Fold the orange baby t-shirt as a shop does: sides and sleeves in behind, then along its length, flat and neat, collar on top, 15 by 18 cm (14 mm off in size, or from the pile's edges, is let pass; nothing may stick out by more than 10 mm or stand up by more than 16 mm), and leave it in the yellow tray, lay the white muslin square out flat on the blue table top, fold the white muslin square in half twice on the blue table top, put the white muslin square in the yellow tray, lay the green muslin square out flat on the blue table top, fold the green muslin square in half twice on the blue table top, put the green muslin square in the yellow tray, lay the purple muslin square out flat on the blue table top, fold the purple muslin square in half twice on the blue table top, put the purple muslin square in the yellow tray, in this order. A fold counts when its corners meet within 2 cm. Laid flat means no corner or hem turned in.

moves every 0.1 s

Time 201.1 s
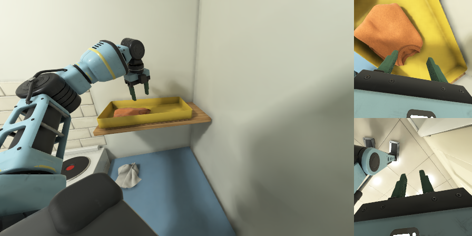C526 R565732197500600500596500472032e576620146 L453540400496597526563483575071e414521332 E536526

L483497498499518504497
L483498498499517504500
L483498498499517504500e490501495
L483499498498518504500e491501495
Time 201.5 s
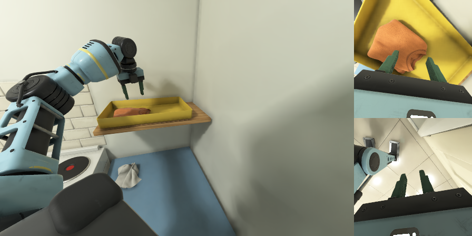C526 R565732196500600500596500472032e575620146 L445539399497597525582488556068e409523330 E536526

L483499498498517504496e492502496
L484499498498517504500
L483500498498516503500
L484501498498516503500
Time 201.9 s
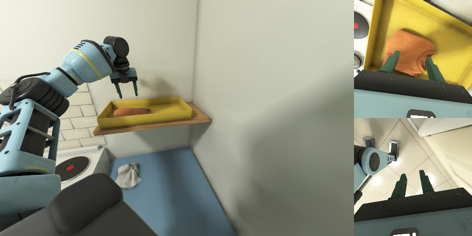C526 R565732197500600500596500472032e575620146 L438539398498597523594494534064e406524329 E536526

L484501499498516503496
L484502499498515504500
L485503499498514504500
L486503500498514503500
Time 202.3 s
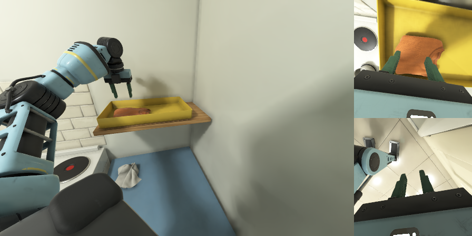C526 R565732197500600500596500472032e576620146 L432540398498598521599499515060e403526328 E536526

L486503500498513503500
L487503500498512503500
L488503500498511503496
L489504500498510503500
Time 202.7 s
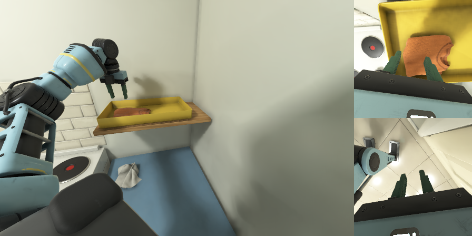C526 R565732197500600500596500472032e576620146 L426542398497598519600504494056e402527327 E536526

L489504500498510503500
L490504501499509502500
L491503501499508502500
L492502500499507502500
